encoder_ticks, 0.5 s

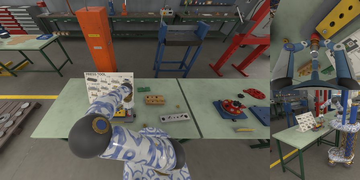R joints -94 48 -77 126 58 59 -31, 355 202 958, -2 0 -100, 97 25 -2, 26, tips 0 -22 146, 18 10 145, -18 10 146. Torso joints 583. Base. Head 0 50. Camera 17 151 1603, 65 0 -76, 0 -100 0
977,2590,1171,3477,2703,2721,1693,26,0,-22,146,18,10,145,-18,10,146,583,0,0,2048,2049,2614

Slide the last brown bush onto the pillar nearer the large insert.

941,2563,1111,3461,2649,2760,1726,26,0,-21,145,17,9,145,-17,10,145,583,0,0,2048,2047,2614
